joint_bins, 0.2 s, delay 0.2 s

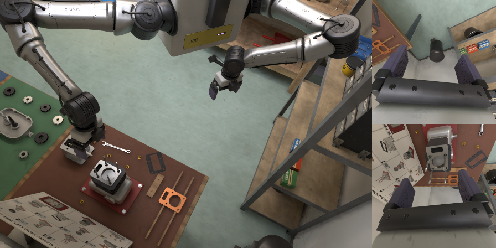R joints 59 109 -80 129 78 -62 -14, 283 -529 316, 15 -7 -99, -61 78 -14, 86. L joints 107 7 -117 138 -97 61 -51, 250 12 319, 0 0 -100, 0 100 0, 94. Torso joints 520. Base. Camera 774 -526 1164, -44 33 -84, 44 89 12

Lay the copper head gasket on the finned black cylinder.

127 126 129 129 132 122 129 233 128 128 128 128 128 128 128 255 128 128 128 128
